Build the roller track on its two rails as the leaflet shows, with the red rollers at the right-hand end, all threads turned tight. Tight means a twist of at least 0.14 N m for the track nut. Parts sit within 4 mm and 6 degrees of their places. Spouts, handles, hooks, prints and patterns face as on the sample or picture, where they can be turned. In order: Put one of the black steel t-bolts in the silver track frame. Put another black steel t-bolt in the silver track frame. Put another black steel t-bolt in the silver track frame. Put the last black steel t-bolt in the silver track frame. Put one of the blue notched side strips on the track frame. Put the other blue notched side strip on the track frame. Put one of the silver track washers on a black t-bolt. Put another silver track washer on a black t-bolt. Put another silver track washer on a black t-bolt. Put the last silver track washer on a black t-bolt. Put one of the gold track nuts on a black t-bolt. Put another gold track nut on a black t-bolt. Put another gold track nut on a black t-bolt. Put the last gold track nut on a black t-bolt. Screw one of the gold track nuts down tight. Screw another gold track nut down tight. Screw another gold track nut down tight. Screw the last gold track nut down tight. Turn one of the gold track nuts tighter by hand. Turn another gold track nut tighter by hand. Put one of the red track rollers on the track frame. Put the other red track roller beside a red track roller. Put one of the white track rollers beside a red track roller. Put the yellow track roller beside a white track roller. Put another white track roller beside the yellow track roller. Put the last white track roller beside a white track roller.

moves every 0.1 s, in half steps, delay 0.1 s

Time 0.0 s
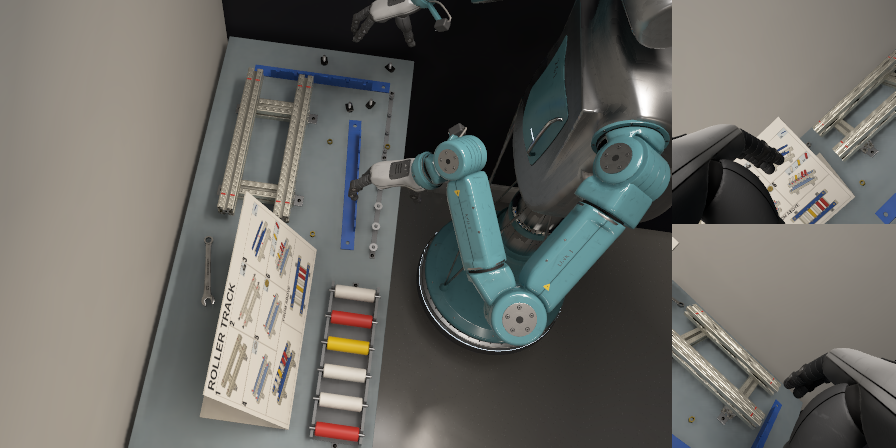C565 R539809503500600500401500512096t515488623i521606624m504606625e599807544 L537808409500600500599500488096t515512623i521394624m504394625e589791345

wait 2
R500498500e496504499 L500498500e496504502
Re490508499 Le492508503
Re486512498 Le487514505
Re480510501 Le485516505
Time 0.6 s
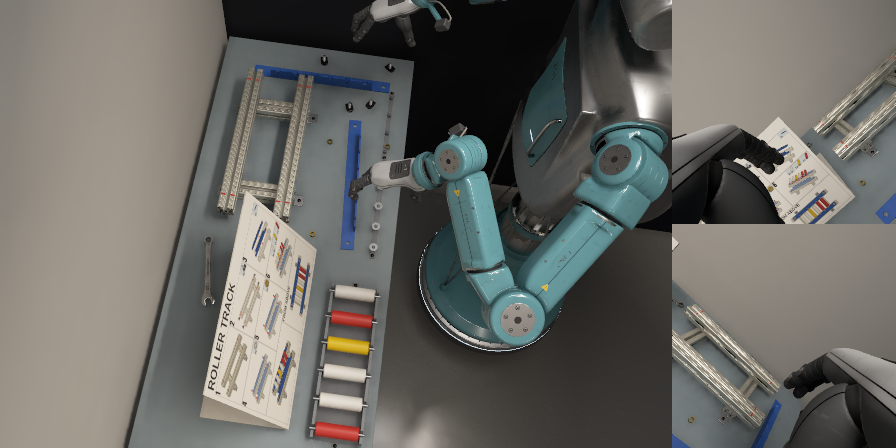C565 R539809503500600500401500512096t515488623i521606624m504606625e598808544 L537807409500600500599500488096t515512623i521394624m504394625e588792346

Re474498519 L500498500e482518505
R500498500e470484538 Le478522506
Re469476542 Le475524509
Re470476538 Le474524511
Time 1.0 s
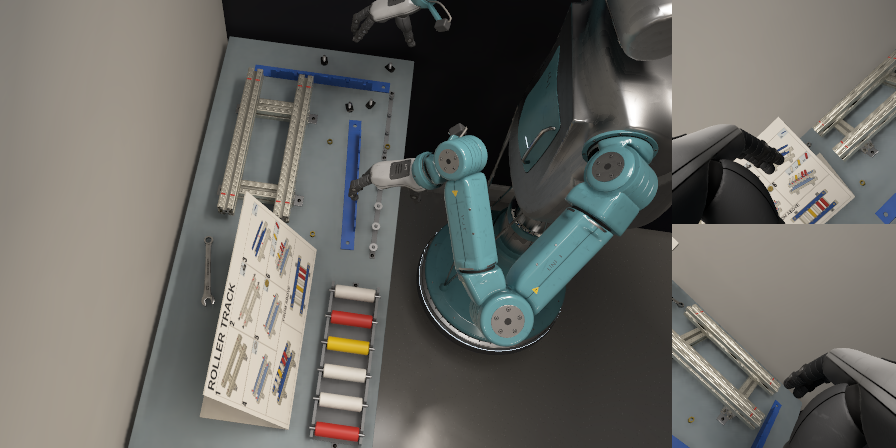C565 R539809503500600500401500512096t515488623i521606624m504606625e593807548 L537807409500600500599500488096t515512623i521394624m504394625e584796347

R499500501 L497502503
hold
hold
hold
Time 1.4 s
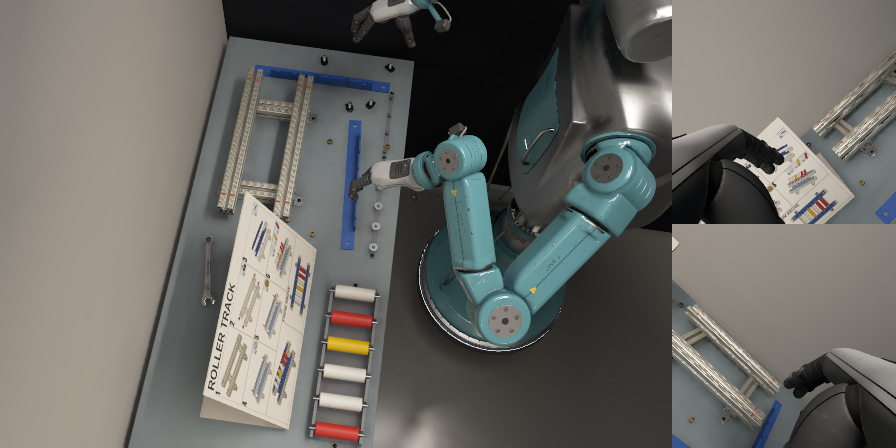C565 R539809503500600500401500512096t515488623i521606624m504606625e592807549 L537807409500600500599500488096t515512623i521394624m504394625e583797347

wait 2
Ri499500500m500496500
Ri497500500m500476497
Ri496500500m501449480
Ri495500500m502445456
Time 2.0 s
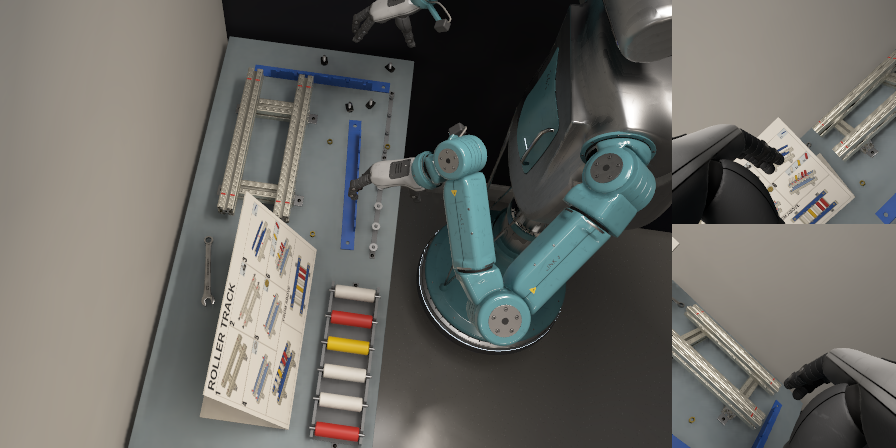C565 R539809503500600500401500512096t515488623i520606624m504598625e592807549 L537807409500600500599500488096t515512623i521394624m504394625e583797347

Rm502466457
Rm501488473
hold
Rm500499495
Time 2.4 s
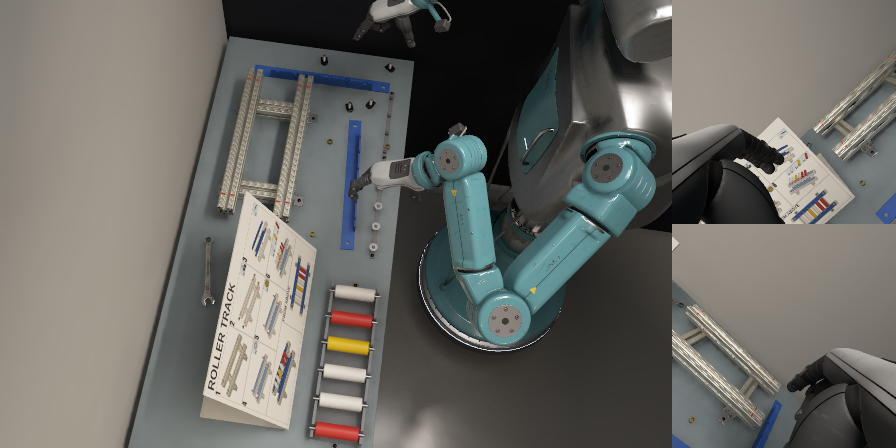C565 R539809503500600500401500512072t515488623i515605624m506545580e592807549 L537807409500600500599500488096t515512623i521394624m504394625e583797347

hold
hold
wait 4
R499500499i500498501
R488494486t500506502i500489502e486486498
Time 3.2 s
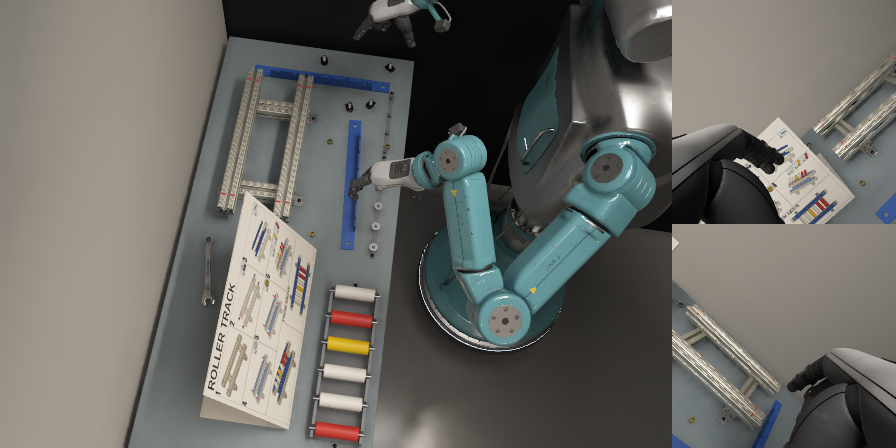C565 R539809503500600500401500512072t515488623i515605624m506544575e592807549 L537807409500600500599500488096t515512623i521394624m504394625e583797347

R474488473t500511501i500483501e472468495
R457482458t500511501e458452486
R449478447t500511500i500490500e454442476
R447476443t500511500i500489500e455436472
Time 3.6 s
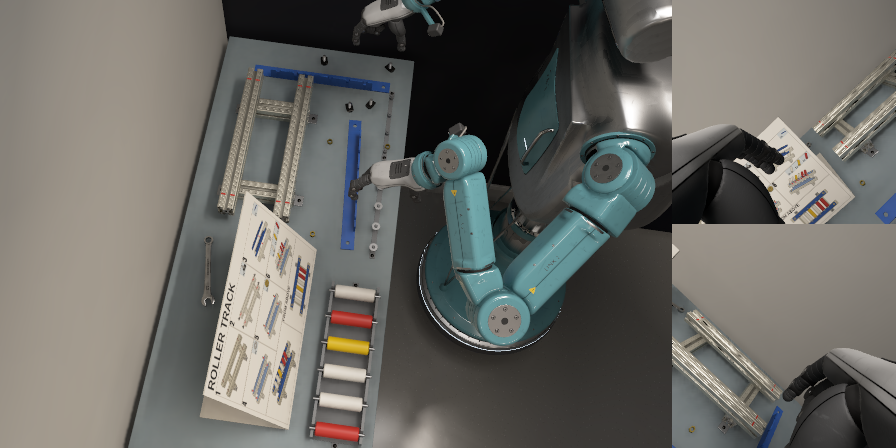C565 R533807498500600500401500512054t515498625i515589625m506544575e586801547 L537807409500600500599500488096t515512623i521394624m504394625e583797347

R450478448t500512500i500487500e461440472
R460482460t500511500i500488500e472458474
R472488471t500510500i500488500
R485494484t500510500i500488500
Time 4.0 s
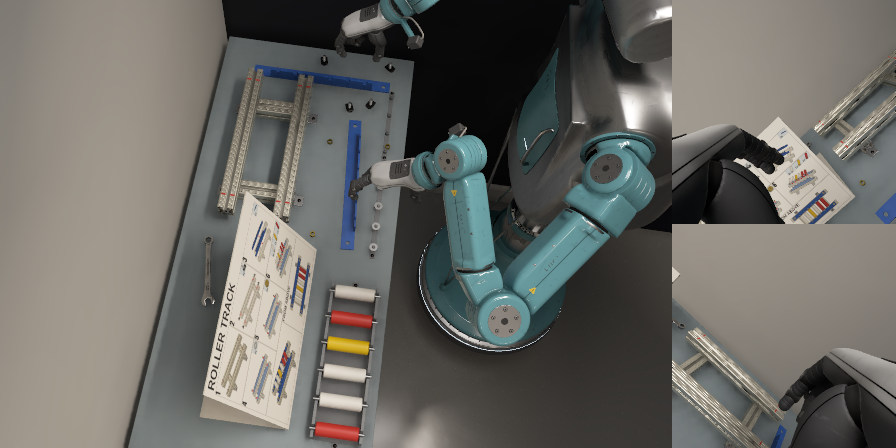C565 R523803487501600500401501512034t515511625i515576625m506544575e578789541 L537808409500600500599500488096t515512623i521394624m504394625e583797347

R496498496t500509500i500495500
Rt500510500i500495500
Ri500499500
Rt500507499i501490498m500500498
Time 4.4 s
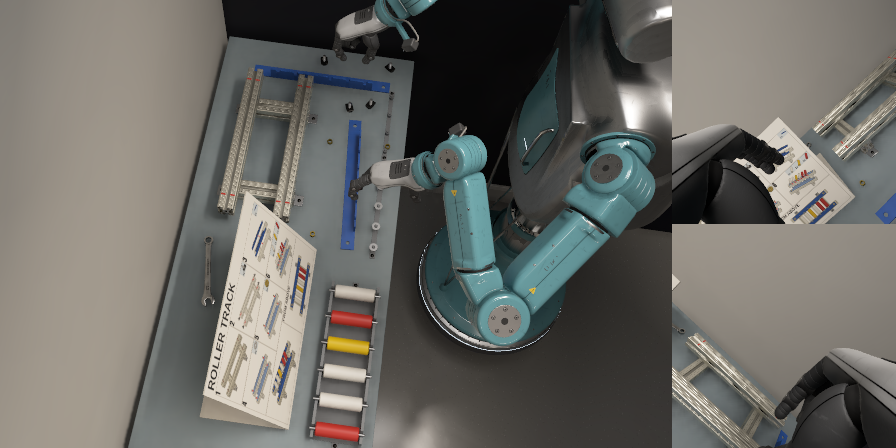C565 R521802485500600500401500512018t515522625i515566626m506544575e577787539 L537807409500600500599500488096t515512623i521394624m504394625e583797347

Rt500502500i500498500m500500499
Rt500503499i500498499
Rt501512497i501491497m500500499 B504504500
Rt500502500i500502500m500500501 B511512499
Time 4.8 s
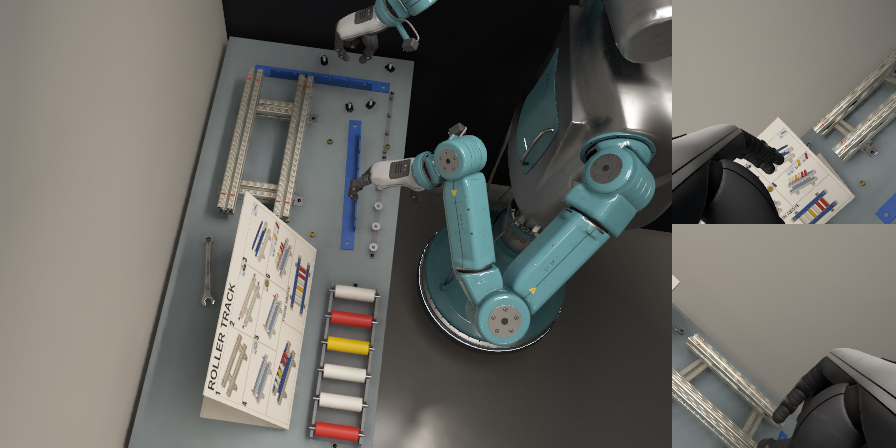C565 R521802485500600500401500512010t515527624i516561625m506544574e577788539 L537807409500600500599500488096t515512623i521394624m504394625e583797347

Rt500502500i500500501m500500501 L497502497 B519520499
Rt499496501i499507502 B527528499
B533535499
B538539499
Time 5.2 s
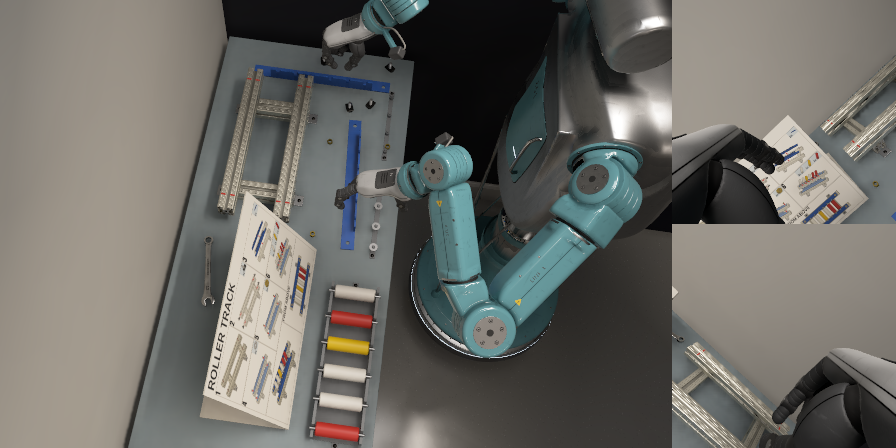C565 R515802480500600500401500512005t516532624i516560625m506544574e569788532 L531807404500600500599500488096t515512623i521394624m504394625e574797340

B541543499
B543545498
B544546498
B543545499
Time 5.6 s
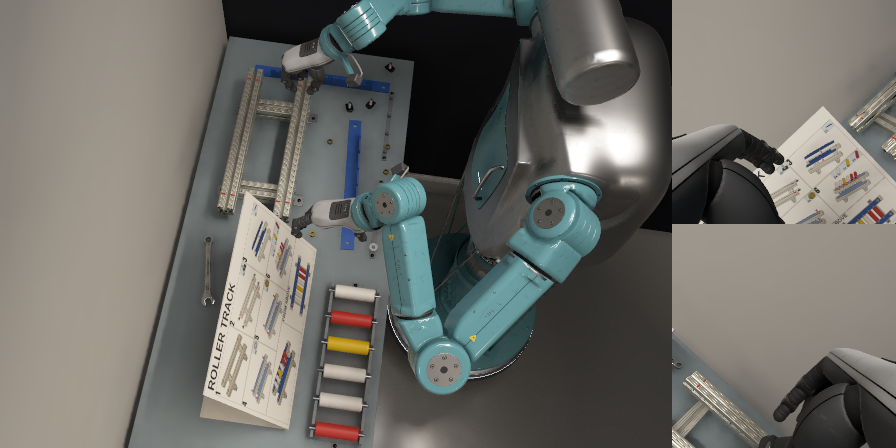C565 R496802464500600500401500513008t515530624i516563625m506544574e549788516 L511807388500600500599500487096t515512623i521394624m504394625e553797324

R500500500 B541543499
B538539498
B533534498
B527528499
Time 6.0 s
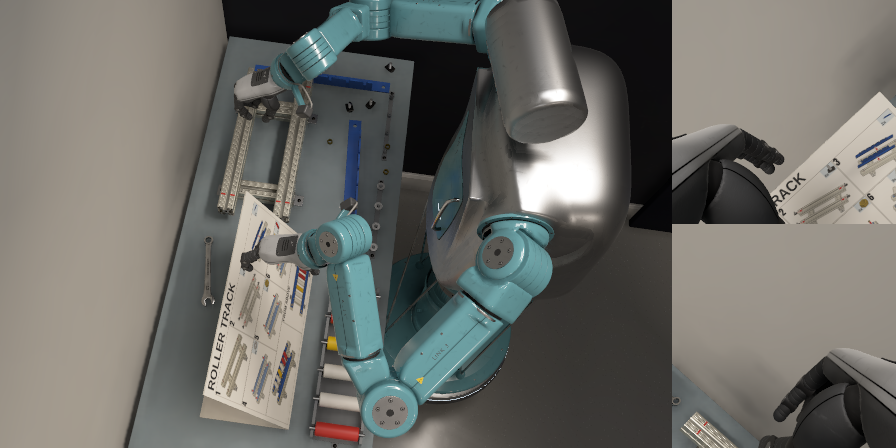C565 R472802446500600500401500513008t515530624i516563625m506544574e528788499 L487808369500600500599500487096t515512623i521394624m504394625e532797307

B520521500
B512513500
hold
hold
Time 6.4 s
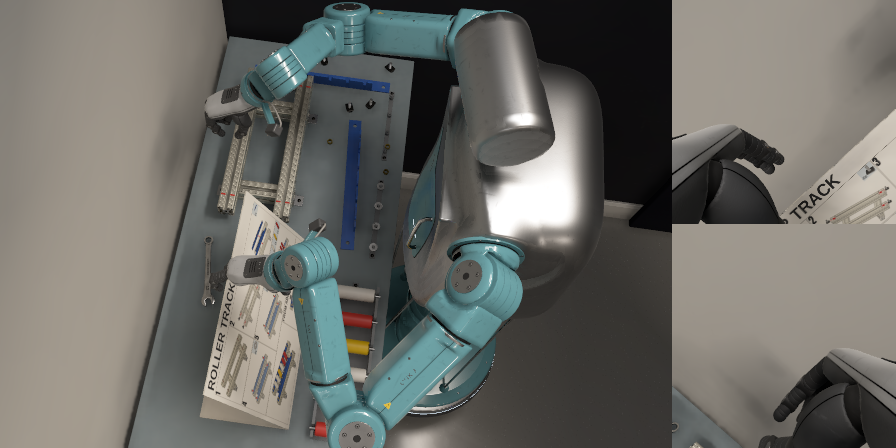C565 R461802437500600500401500513008t515530624i516563625m506544574e518788491 L476808361500600500599500487096t515512623i521394624m504394625e521797299

hold
hold
hold
hold
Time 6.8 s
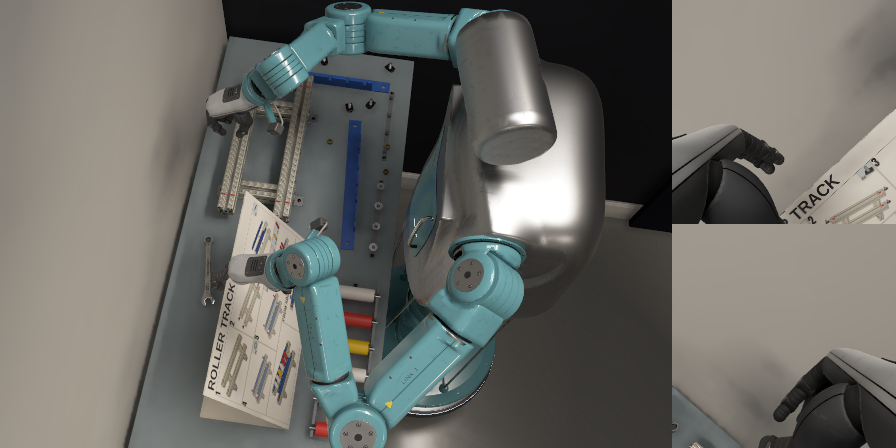C565 R462802438500600500401500513008t515530624i516563625m506544574e518788491 L477807362500600500599500487096t515512623i521394624m504394625e521797299

hold
hold
R500504500e500512494
R499512499e500528489 L500498500e492506503
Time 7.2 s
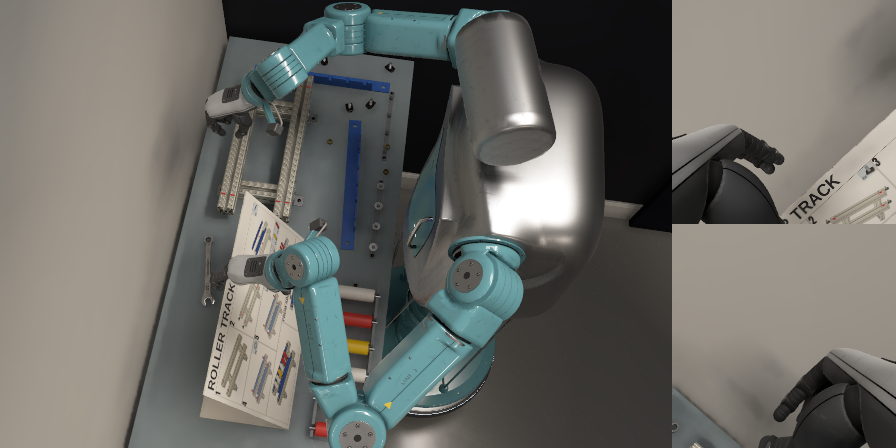C565 R461802438500600500401500513008t515530624i516563625m506544574e518788491 L476807361500600500599500487096t515512623i521394624m504394625e521797299

R500522500e498540487 Le486512506
R499528501e498546487 Le482516508
R500534500e495552487 Le478518509
R500536500e494556486 Le475520509
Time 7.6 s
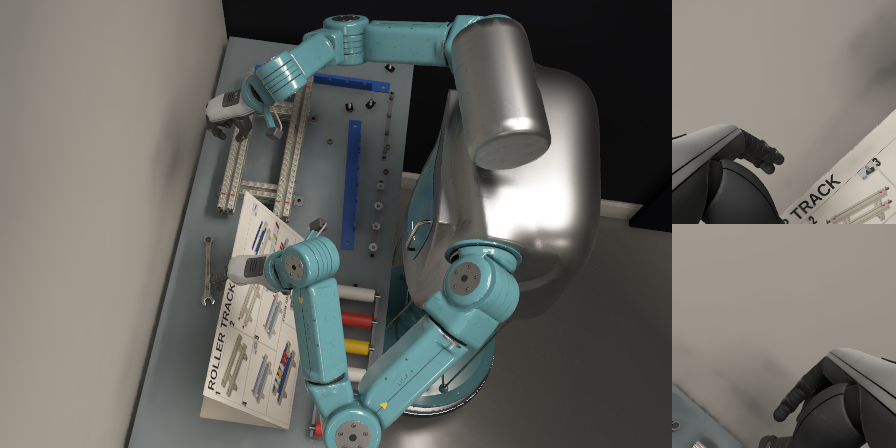C565 R461805438500600500401500513008t515530624i516563625m506544574e518795489 L476807361500600500599500487096t515512623i521394624m504394625e519800300

R500538500e494558486 Le472522512
R499540499e494558486 Le472516510
R500538500e495556487 Le475506501
R500536500e495552487 Le480498495
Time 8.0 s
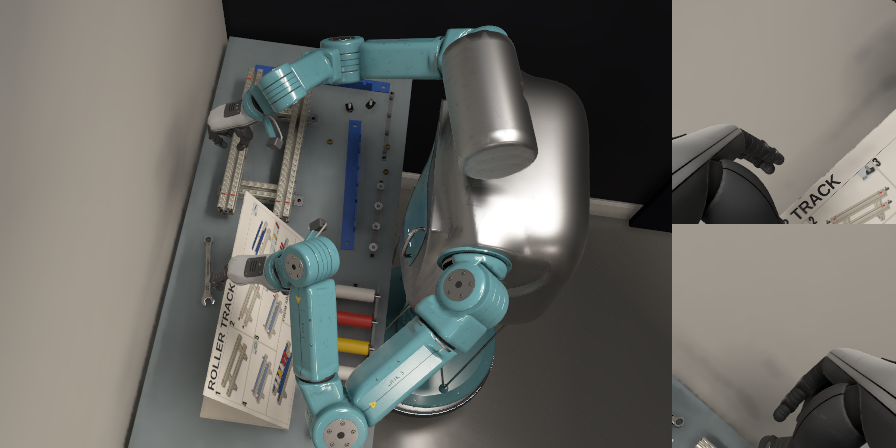C565 R461815438500600500401500513008t515530624i516563625m506544574e517808486 L476807361500600500599500487096t515512623i521394624m504394625e513804302

R500530500e495546487 L500500500e486494492
R500524500e495538487 Le490496493
R500518500e496526493 L500502500e493498496
R503510500e497512500
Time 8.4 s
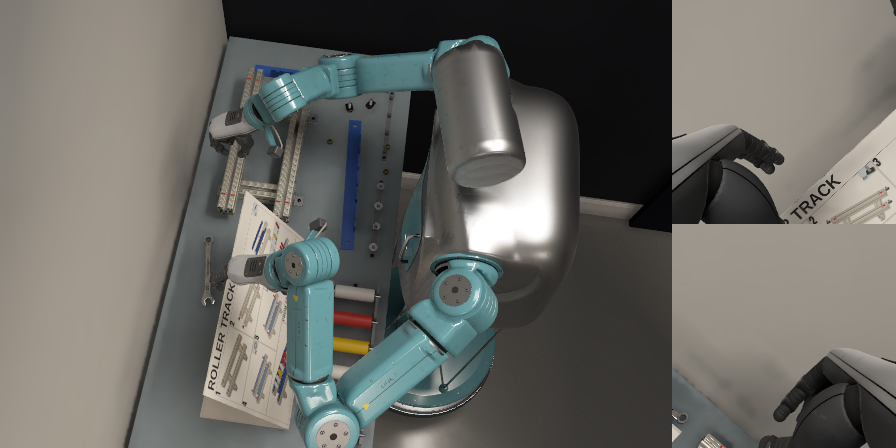C565 R461821438500600500401500513008t515530624i516563625m506544574e516818483 L476807361500600500599500487096t515512623i521394624m504394625e510803301

hold
hold
hold
hold
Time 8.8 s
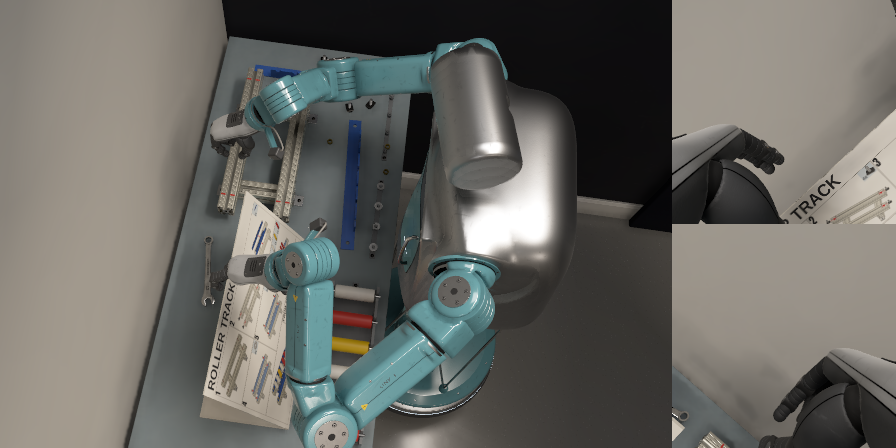C565 R462822438500600500401500513008t515530624i516563625m506544574e515819483 L476807361500600500599500487096t515512623i521394624m504394625e509803301

R507508510500496500500e506502520
R521516522500492500500e515510536
R535526538500488500500 L500500500
R547536552500482500500
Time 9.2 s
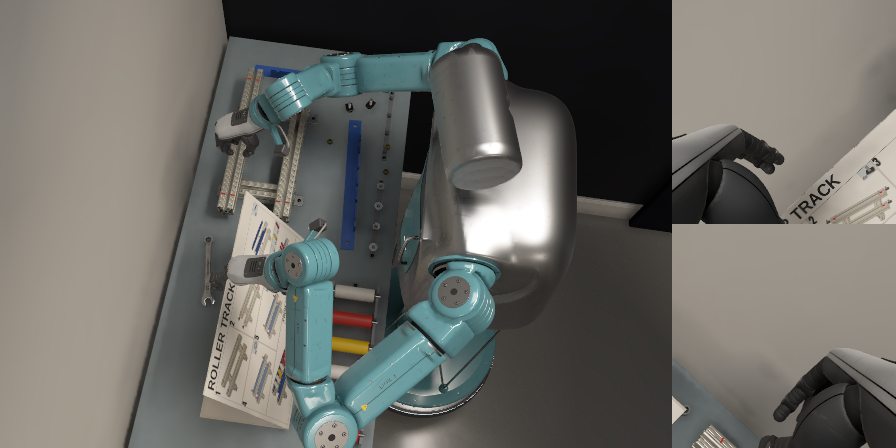C565 R464824441500600500400500510008t515530624i516563625m506544574e517820487 L476807361500600500599500487096t515512623i521394624m504394625e509803301

R560548567500476500500
R571556579499474499500
R577558585499472499500
R577558585501470499500
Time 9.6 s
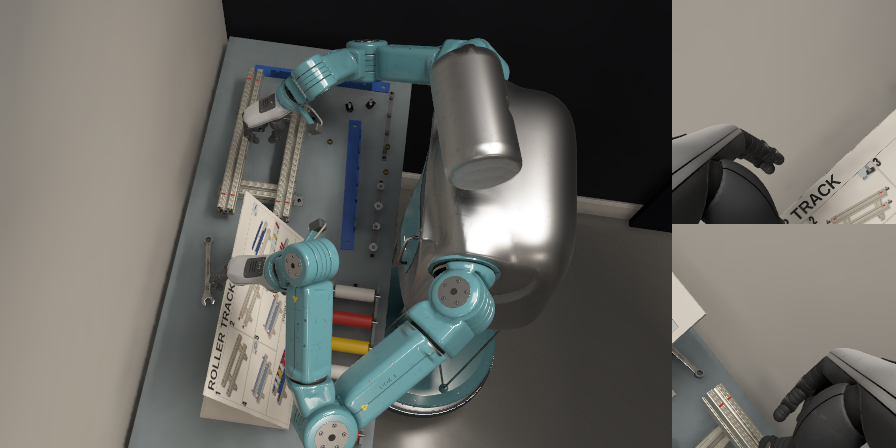C565 R477835456500600499400499492008t515530624i516563625m506544574e531829504 L476807361500600500599500487096t515512623i521394624m504394625e509803300

R578560583501470499500
R578560583501472499500
R575558584499472499500
R571554579499474499500
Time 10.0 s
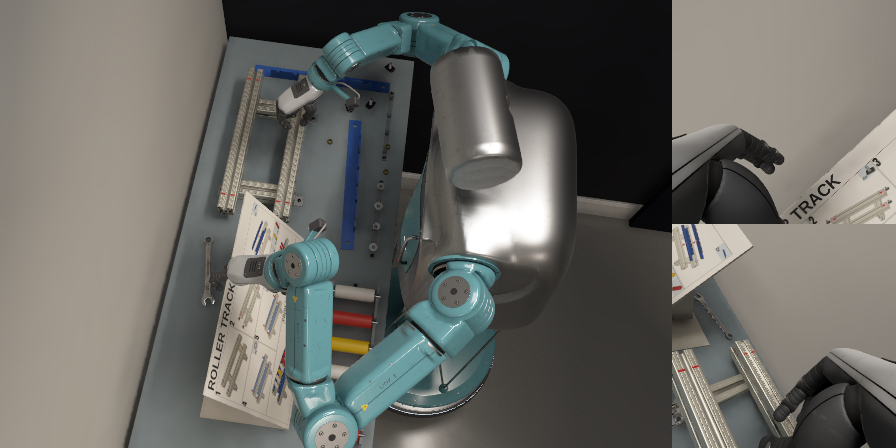C565 R494847474500600500404500471008t515530624i516563625m506544574e561831525 L476807361500600500599500487096t515512623i521394624m504394625e509803300

R562548568500476500500
R554542556501480499500
R550538552501482499500e580454511
R556544560500478500500e588506481
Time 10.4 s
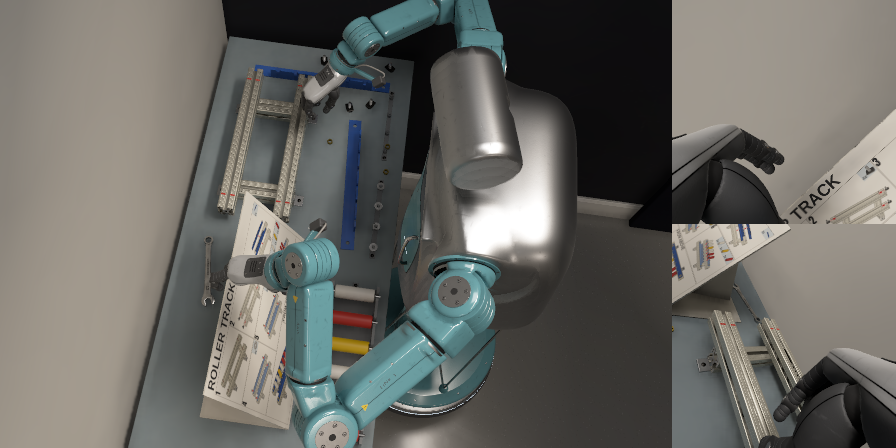C565 R506857488500600500411500455008t515530624i516563625m506544574e587815537 L476807361500600500599500487096t515512623i521394624m504394625e509803300

R569554575499474499500e599528464
R577560585501472499500
R578560586501472499500
R577560585501472499500
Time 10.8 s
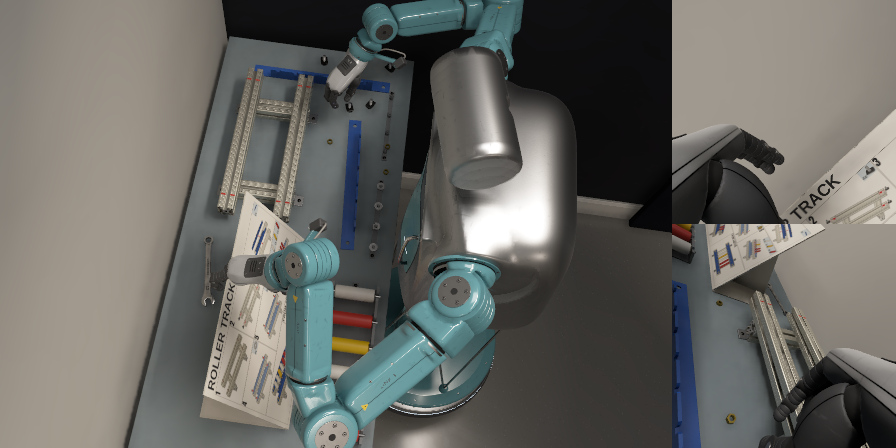C565 R521868504500600499421499439008t515530624i516563625m506544574e607817532 L476807361500600500599500487096t515512623i521394624m504394625e509803300

R575558581501472499500
R563548567501476499500
R546534548501482499500
R530524533501488499500
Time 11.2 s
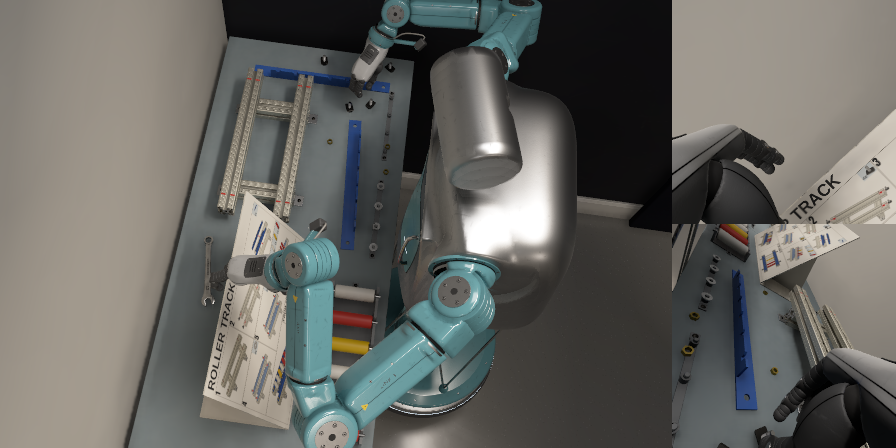C565 R535879520499600499433499426008t515530624i516563625m506544574e616819526 L476807361500600500599500487096t515512623i521394624m504394625e509803300

R521518522501490499500
R515512514
R506504505
hold
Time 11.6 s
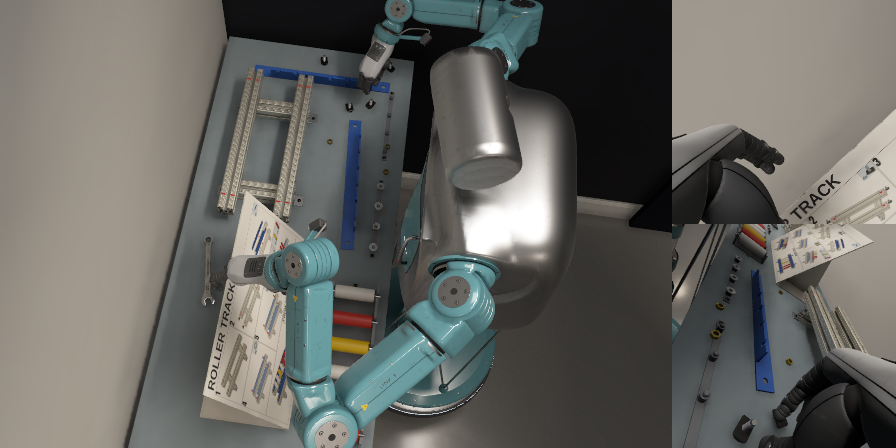C565 R538882524500600500438500422008t515530624i516563625m506544574e617819526 L476807361500600500599500487096t515512623i521394624m504394625e509803300

hold
R500502497
R501514490
R502526483
R504530484
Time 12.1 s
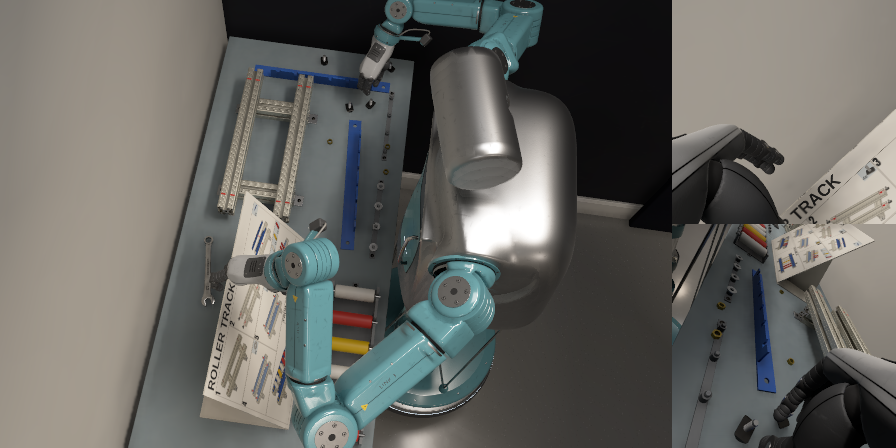C565 R539883524500600500438500422008t515530624i516563625m506544574e617819525 L476807361500600500599500487096t515512623i521394624m504394625e509803300

R502528489
R500524494
R499522499
R500514500
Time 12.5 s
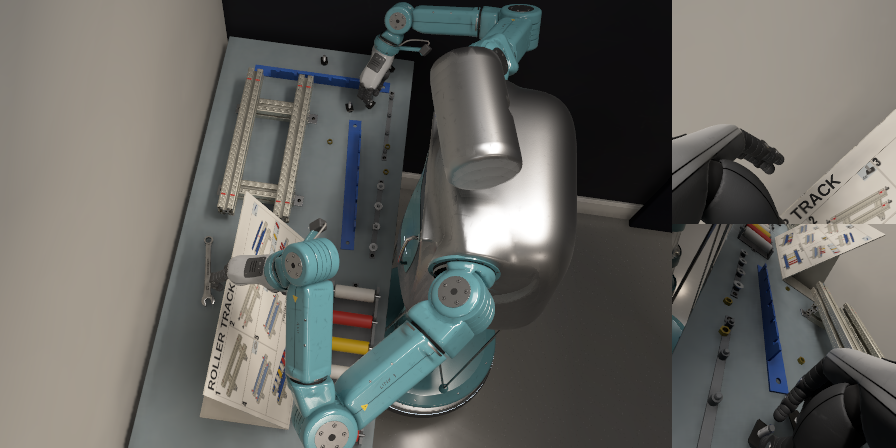C565 R539889521500600500438500422008t515530624i516563625m506544574e617822524 L476807361500600500599500487096t515512623i521394624m504394625e509803300

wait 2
Rt500502500i500498500
Rt500504500i500496500
Ri500496500
Ri500495500
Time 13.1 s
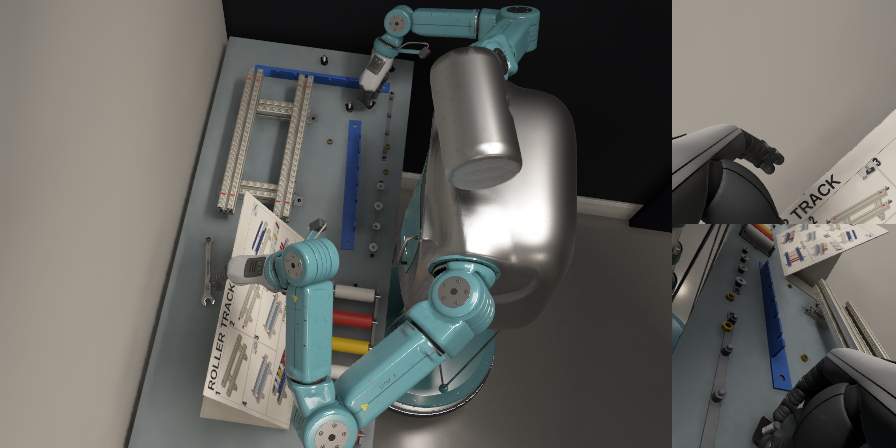C565 R539891521500600500438500422006t515532624i516562625m506544574e616822524 L476807361500600500599500487096t515512623i521394624m504394625e509803300

Rt500503500i501495500
Ri501495500
Rt500503500i501495500
Rt500499500i500498500
